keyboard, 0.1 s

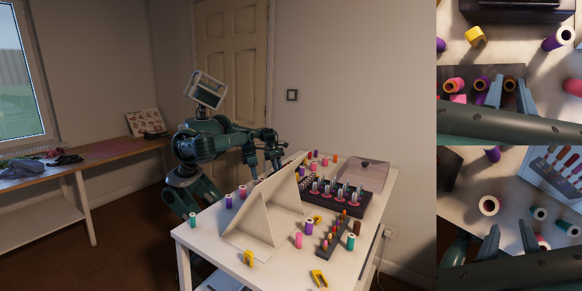R 167 507 1104, 21 98 0, 3 0 -100, 33. L 319 541 1233, 22 93 -30, -82 1 -57, 23. Base. Camera 603, -1 30 96, 100 3 0

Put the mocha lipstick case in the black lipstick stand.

L> f2 x9
